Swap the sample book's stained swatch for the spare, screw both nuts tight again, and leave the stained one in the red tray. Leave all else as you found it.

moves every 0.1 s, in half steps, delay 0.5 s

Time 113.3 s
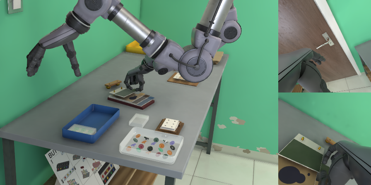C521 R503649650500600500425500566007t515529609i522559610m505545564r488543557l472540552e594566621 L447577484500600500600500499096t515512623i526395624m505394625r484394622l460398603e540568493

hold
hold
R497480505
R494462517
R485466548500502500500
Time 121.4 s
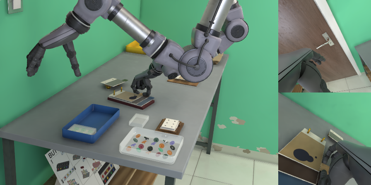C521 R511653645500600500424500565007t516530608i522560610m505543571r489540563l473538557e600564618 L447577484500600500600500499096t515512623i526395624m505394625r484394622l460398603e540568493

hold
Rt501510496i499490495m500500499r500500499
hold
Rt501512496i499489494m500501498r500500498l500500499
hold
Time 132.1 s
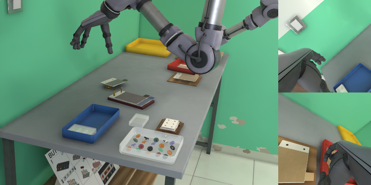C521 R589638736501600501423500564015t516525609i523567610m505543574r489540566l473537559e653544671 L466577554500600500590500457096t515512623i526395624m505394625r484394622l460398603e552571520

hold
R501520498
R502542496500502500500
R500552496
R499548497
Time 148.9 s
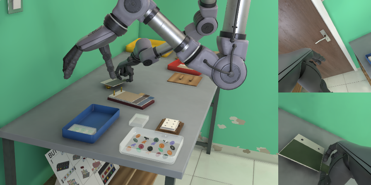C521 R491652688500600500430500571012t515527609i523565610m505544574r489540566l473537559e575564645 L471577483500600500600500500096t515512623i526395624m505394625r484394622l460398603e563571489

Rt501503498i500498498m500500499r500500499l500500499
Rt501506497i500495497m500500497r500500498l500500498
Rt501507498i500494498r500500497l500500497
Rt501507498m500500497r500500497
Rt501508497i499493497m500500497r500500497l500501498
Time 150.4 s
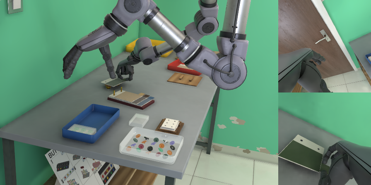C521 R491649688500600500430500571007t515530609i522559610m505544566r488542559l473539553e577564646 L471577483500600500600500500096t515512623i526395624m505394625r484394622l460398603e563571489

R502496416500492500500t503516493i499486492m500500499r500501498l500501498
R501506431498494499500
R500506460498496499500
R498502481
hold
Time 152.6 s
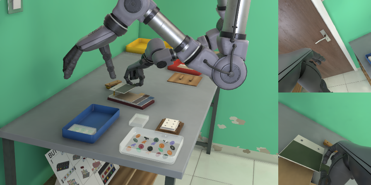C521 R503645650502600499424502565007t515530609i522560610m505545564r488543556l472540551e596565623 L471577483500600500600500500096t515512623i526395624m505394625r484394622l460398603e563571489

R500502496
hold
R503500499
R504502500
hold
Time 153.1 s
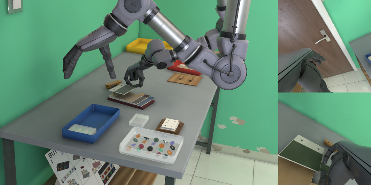C521 R502645650502600499424502565007t515530609i522560610m505545564r488543556l472540551e595566623 L471577483500600500600500500096t515512623i526395624m505394625r484394622l460398603e563571489

R504502502
R501500503
R498500504
R496500503
R497502501
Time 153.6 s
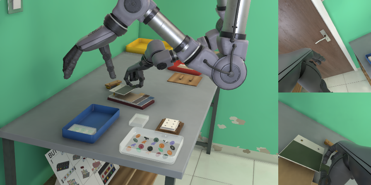C521 R503645650502600499424502565007t515530609i522560610m505545564r488543556l472540551e595566622 L471577483500600500600500500096t515512623i526395624m505394625r484394622l460398603e563571489

R498502499
R497502496
hold
R501500498
R503500499
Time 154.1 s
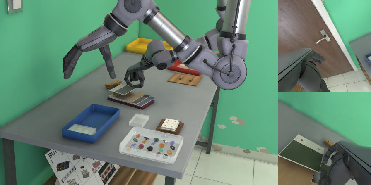C521 R503646651502600499424502565007t515530609i522560610m505545564r488543556l472540551e595566623 L471577483500600500600500500096t515512623i526395624m505394625r484394622l460398603e563571489

R503502499
R503502499
R502502501
R501502503
R499504502
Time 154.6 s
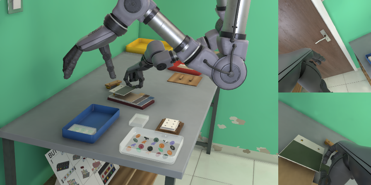C521 R503646650502600499424502565007t515530609i522560610m505545564r488543556l472540551e595566622 L471577483500600500600500500096t515512623i526395624m505394625r484394622l460398603e563571489

R497506501
R498506499
R500504500
hold
hold
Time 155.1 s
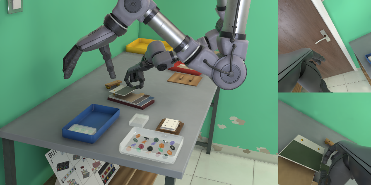C521 R503647650502600499424502565007t515530609i522560610m505545564r488543556l472540551e595566623 L471577483500600500600500500096t515512623i526395624m505394625r484394622l460398603e563571489

hold
hold
hold
R500504500
R500510500
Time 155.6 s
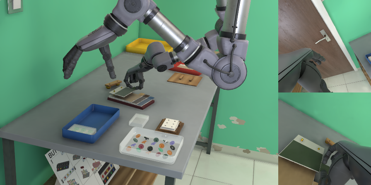C521 R503648650502600499424502565007t515530609i522560610m505545564r488543556l472540551e594566622 L471577483500600500600500500096t515512623i526395624m505394625r484394622l460398603e563571489

R499512497
R499512497
R500512500
R499510502
R500506500
R500502500
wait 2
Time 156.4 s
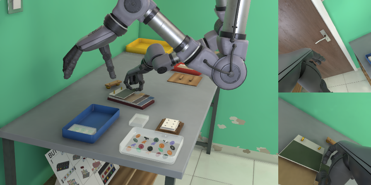C521 R503650650502600499424502565007t515530609i522560610m505545564r488543556l472540551e593567622 L471577483500600500600500500096t515512623i526395624m505394625r484394622l460398603e563571489

Rt501512495i499488494m500500499
Rt501504498i500496498
Rt500499500i500501500m500500501
Rm500500501
Rt500499500i500502500
Rt500497500i500504500m500500502r500499502l500499502
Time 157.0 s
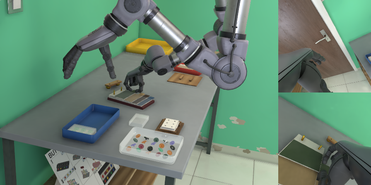C521 R503651650502600499424502565007t515530609i522560610m505545564r488543556l472540551e593567622 L471577483500600500600500500096t515512623i526395624m505394625r484394622l460398603e563571489

Rt500495500i500506500m500499505r500499505l500499504
Ri500506499m500500506r500499505l500499504
Rt500498499m500500506r500499505l500499505
Rm500500505r500499505l500499504
R500498500m500499504r500499504l500499504
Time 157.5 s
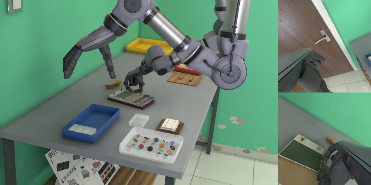C521 R503651650502600499424502565009t515529609i522561610m505545564r488543556l472540551e593567622 L471577483500600500600500500096t515512623i526395624m505394625r484394622l460398603e563571489

R500484500r500499503
R499466502
R494448508501502498500
R483442521
R461454543500502500500
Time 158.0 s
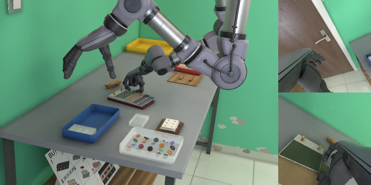C521 R503651650502600499424502565015t515525608i523567609m505544572r489541564l473538558e593567622 L471577483500600500600500500096t515512623i526395624m505394625r484394622l460398603e563571489

R443474565499504502500
R433490576502506501500
R431496580502506501500
R436498575502506501500
R440500571502506501500
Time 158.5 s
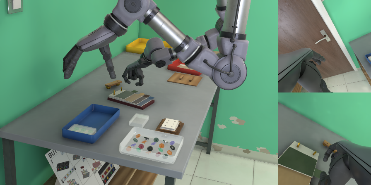C521 R500640653502600499425502566015t515525608i523567609m505543574r489540566l473538559e593566627 L471577483500600500600500500096t515512623i526395624m505394625r484394622l460398603e563571489

R454508553
R469512536
R488510516502502501500
R495504506
hold
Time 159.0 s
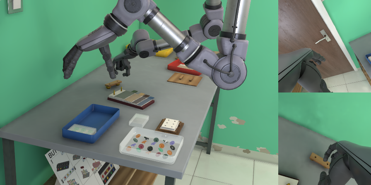C521 R483638673501600500428501569015t515525608i523567609m505543574r489540566l473538559e575566640 L471577484500600500600500500096t515512623i526395624m505394625r484394622l460398603e563571489

hold
R501520498500502500500t500498500i500502500
R502542496499504502500t500497500i500503500
R502554496499504502500
R501552498
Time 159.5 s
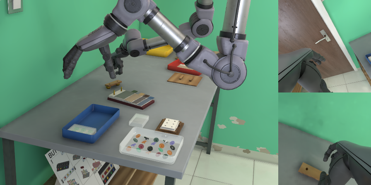C521 R477640679501600500429500571015t515525608i523567609m505543574r489540566l473538559e569566642 L471577483500600500600500500096t515512623i526395624m505394625r484394622l460398603e563571489

R501540498500502500500
R501528498
R501514498
R500504500
hold
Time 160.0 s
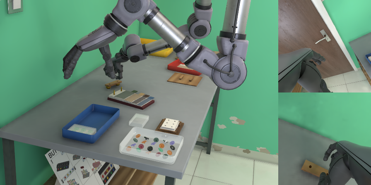C521 R478649679500600500431500572019t515523608i523570609m505543574r489540566l473538559e565568638 L471577483500600500600500500096t515512623i526395624m505394625r484394622l460398603e563571489

hold
hold
hold
R501500503
hold
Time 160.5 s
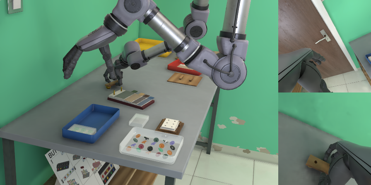C521 R478654679500600500431500573019t515522608i523570609m505543574r489540566l473538559e563568637 L471577483500600500600500500096t515512623i526395624m505394625r484394622l460398603e563571489

R499500502
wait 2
Rt500501500i500498500
Rt500505500i499495500
hold
Ri499495500
Ri499495500
Rt500498500i500499500
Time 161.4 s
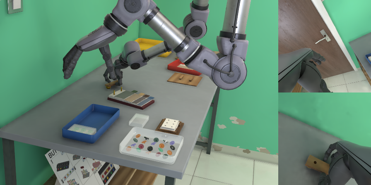C521 R477654679500600500431500573019t515523608i523570609m505543574r489540566l473538559e562568637 L471577483500600500600500500096t515512623i526395624m505394625r484394622l460398603e563571489

Rt501500499i500497498
Rt501505498i500494497m500500497r500500497l500500497
Rt501509497i499492496
Rm500500497r500500497
Rt501510497i499491496m500500497r500500497l500500498
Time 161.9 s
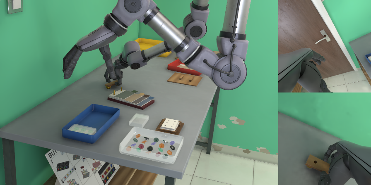C521 R477654679500600500431500573013t515526608i522564610m505543574r489540566l473538559e562568637 L471577483500600500600500500096t515512623i526395624m505394625r484394622l460398603e563571489

Rm500500497l500500498
Ri499490496m500500497r500500497l500500498
Rm500500497r500501497l500501498
R500498500
R500490500m500500497r500501497l500501498
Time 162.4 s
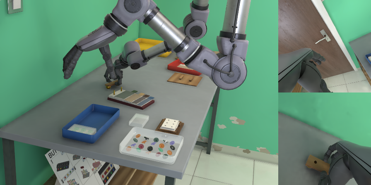C521 R477654679500600500431500573011t515527607i522563609m505543570r489540562l473538556e562568637 L471577483500600500600500500096t515512623i526395624m505394625r484394622l460398603e563571489

R500482500
R500472500
R500464496m500501498r500501499l500501498
R503450486500498500500
R505442471500496500500
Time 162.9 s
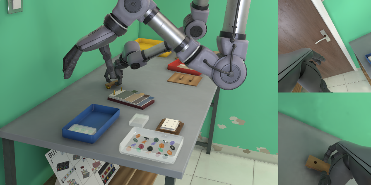C521 R477653679500600500431500573011t515527608i522563610m505543566r488541558l473539553e563568637 L471577483500600500600500500096t515512623i526395624m505394625r484394622l460398603e563571489

R509452446500494500500
R511470423501490498500
R514488413499490497500
R513498419498490499500
R510508440
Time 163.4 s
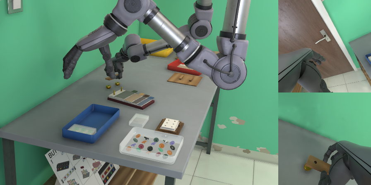C521 R478642676500600500430500572011t515527608i522563610m505544563r488542556l472540551e570567639 L471577483500600500600500500096t515512623i526395624m505394625r484394622l460398603e563571489

R508512457500496500500
R504508478
hold
hold
hold
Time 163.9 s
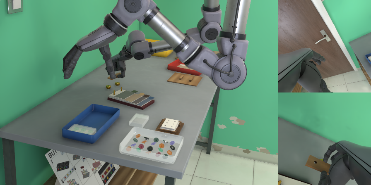C521 R481639657500600500425500566011t515527608i522563610m505544563r488542556l472540551e578570627 L471577483500600500600500500096t515512623i526395624m505394625r484394622l460398603e563571489

R504506484501500503500
R508512466504500504500
R512518453505502503500
R512520454507502504500
R507522468504502504500
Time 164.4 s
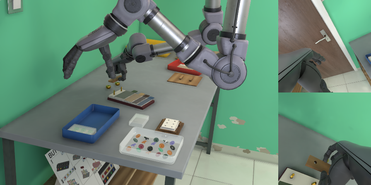C521 R482640654500600500425500566011t515527608i522563610m505544563r488542556l472540551e578570624 L471577483500600500600500500096t515512623i526395624m505394625r484394622l460398603e563571489

R504524482
R500516496
R499508502
hold
R499502502
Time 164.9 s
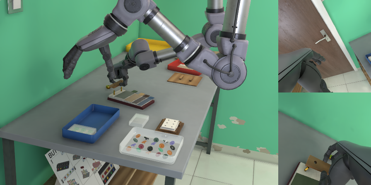C521 R484644644497600505425495566011t515527608i522563610m505544563r488542556l472540551e580571615 L471577483500600500600500500096t515512623i526395624m505394625r484394622l460398603e563571489

R498500499
R496500498
R499502497
hold
R504502497
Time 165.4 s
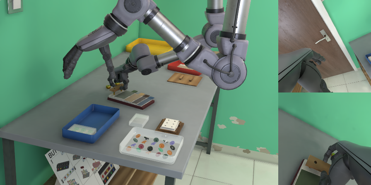C521 R484646644497600505426494567011t515527608i522563610m505544563r488542556l472540551e580571614 L471577483500600500600500500096t515512623i526395624m505394625r484394622l460398603e563571489

hold
R502502501
hold
R501500503
R499502502
hold
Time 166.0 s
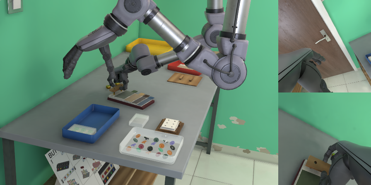C521 R484647644497600505426494567011t515527608i522563610m505544563r488542556l472540551e580571614 L471577483500600500600500500096t515512623i526395624m505394625r484394622l460398603e563571489

hold
R497500501
R498502499
R498504499
R501506498
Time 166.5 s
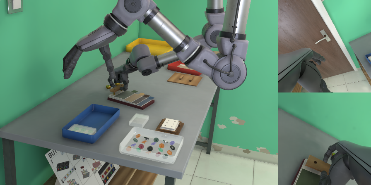C521 R484647644497600505426494567011t515527608i522563610m505544563r488542556l472540551e579571614 L471577483500600500600500500096t515512623i526395624m505394625r484394622l460398603e563571489

R503508499
R502510501
hold
hold
R500500500
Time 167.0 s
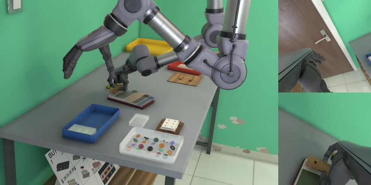C521 R484648644497600505426494567011t515527608i522563610m505544563r488542556l472540551e579571614 L471577483500600500600500500096t515512623i526395624m505394625r484394622l460398603e563571489

hold
hold
R498500499
hold
R498504499
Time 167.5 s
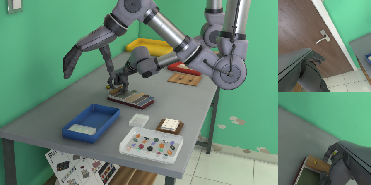C521 R484649644497600505426494567011t515527608i522563610m505544563r488542556l472540551e578571614 L471577483500600500600500500096t515512623i526395624m505394625r484394622l460398603e563571489

R500508500
R500510500499500497500
R500510500
R500506500498500499500
hold
hold
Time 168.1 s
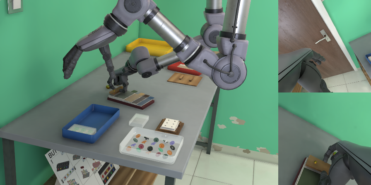C521 R484650644497600505426494567011t515527608i522563610m505544563r488542556l472540551e578571614 L471577483500600500600500500096t515512623i526395624m505394625r484394622l460398603e563571489

Rt502507499i500492496r500501500
Rt501502500i500497499r500501500
Rt500499500i500501500r500499500
Rr500499500
Rt500499500i500501500
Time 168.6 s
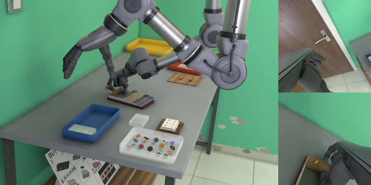C521 R484651644498600504426496567011t515527608i522563610m505544563r488542556l472540551e577571614 L471577483500600500600500500096t515512623i526395624m505394625r484394622l460398603e563571489

Rt500498500i500501500
Rt500496500i500503499
Rt500493500i501507499m500499503r500499503l500499502
Rt500493501i500506500m500500506r500499505l500499504
Ri500503500m500500506r500499507l500499505
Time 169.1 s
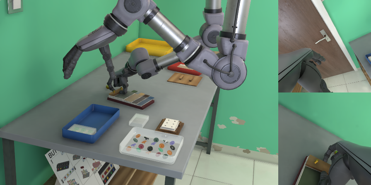C521 R484651644498600504426496567013t515527607i522565610m505544563r488542556l472540551e577571614 L471577483500600500600500500096t515512623i526395624m505394625r484394622l460398603e563571489

R500498500t501497501m500500506r500499506l500499505
R500482500t501498502m500500505r500499505l500499504
R500462500t501500501m500500504l500499504
R500444509t500503500m500500503
R499438520t500504499
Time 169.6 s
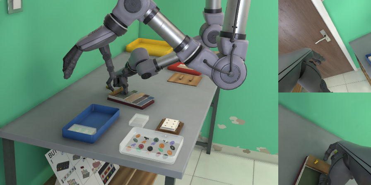C521 R484651644498600504426496567023t515520607i523571610m505544568r489541561l473539554e577571614 L471577483500600500600500500096t515512623i526395624m505394625r484394622l460398603e563571489

R498454535
R497480541t500502500
R499494529
hold
hold
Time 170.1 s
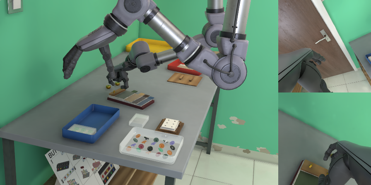C521 R484641646497600503426496567022t516520608i523571609m505544574r489540565l473538559e581570616 L471577483500600500600500500096t515512623i526395624m505394625r484394622l460398603e563571489

hold
hold
hold
hold
R501502498
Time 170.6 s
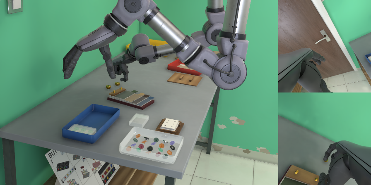C521 R484638651498600504426496567020t516523608i523571609m505544574r489540565l473538560e581570621 L471577483500600500600500500096t515512623i526395624m505394625r484394622l460398603e563571489

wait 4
Rt500498504i500504506m500500505
Rt499489512i501514514m500504522
Rt499476515i502527515m500528543
Rt500470510i502527509m500552544
Rt500475503i502520501m500556528
hold
Rt500495499m500518501
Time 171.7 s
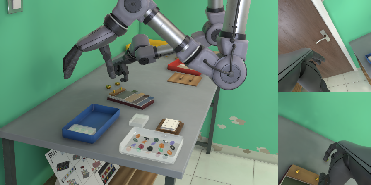C521 R484638651498600504426496567022t516521611i523573613m505543577r489540565l473538560e581570621 L471577483500600500600500500096t515512623i526395624m505394625r484394622l460398603e563571489

hold
hold
R497500514500486500500t500506502i500501500m500499500
R498500530499470497500t500510502i500497500m500494500
R498498548499454497500t500513501i499493500m500491500
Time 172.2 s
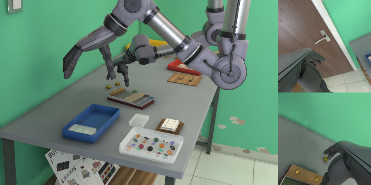C521 R484638651498600504426496567096t515488623i526603625m505602625r489540565l473538560e581570621 L471577483500600500600500500096t515512623i526395624m505394625r484394622l460398603e563571489

R497498556498444499500t500512500i499490500m500489500
R497498564498438499500t500509500i499490500m500489500
R498500566499436497500t500509500i499490500m500489500
R497500570499432497500t500510500i499490500m500489500
R495498569496432498500t500511500i499490500m500489500
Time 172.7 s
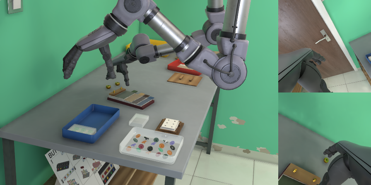C521 R484639655499600503417497555092t515495625i525600626m505602626r489540566l473538560e583568629 L471577483500600500600500500096t515512623i526395624m505394625r484394622l460398603e563571489

R496498567496434498500t500511500i499490500m500489500
R496498563499438497500t500504500
R497506547498452499500t500503499i500498499m500497499l500500499
R498514530496468498500t500498500i500498500m500499500l500499500
R500514513498484499500t500502500i500496500m500496500
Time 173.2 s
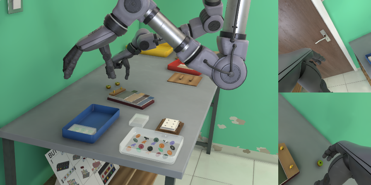C521 R483639672499600502400499500059t515511625i524584626m505585626r489540566l473538560e579558656 L471577483500600500600500500096t515512623i526395624m505394625r484394622l460398603e563571489

Rt500502500i500498500m500498500
Rt501511499i500495499m500495499r500501498l500501498
R500500500t500502500i500499500m500499500r500500501l500501500
R500502500t500504500i500497500m500497500r500500501
R500518500t499497500i500501500m500500501
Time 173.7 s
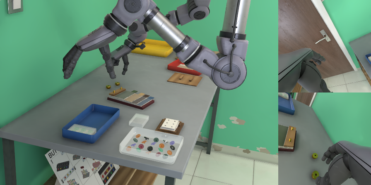C521 R482641684500600500409500458044t515517624i523576625m505577625r489540566l473537559e566552667 L471577483500600500600500500096t515512623i526395624m505394625r484394622l460398603e563571489

R500538500
R500546500i500501500m500501500
R500544500
R500536500
R500524500
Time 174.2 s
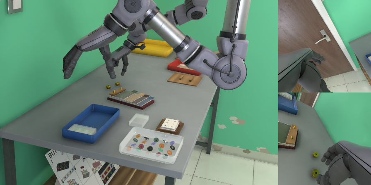C521 R482641685500600500410500457034t515523624i523572625m505572625r489540566l473538559e565552666 L471577483500600500600500500096t515512623i526395624m505394625r484394622l460398603e563571489

R500512500
hold
hold
hold
Rt500503500i500497500m500497500
